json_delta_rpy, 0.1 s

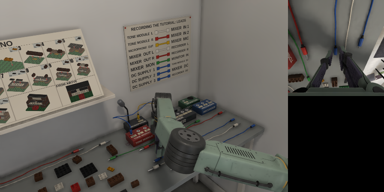R 756 42 51, -3 19 -98, -97 21 7, 20. Base. Camera 226 595 706, 66 -61 -43, -70 -71 -8

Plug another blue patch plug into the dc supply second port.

{"arm": {"position": {"x": 0.0, "y": 0.3, "z": -8.3}, "rotation": {"roll": 0.0, "pitch": -0.1, "yaw": 0.3}}}
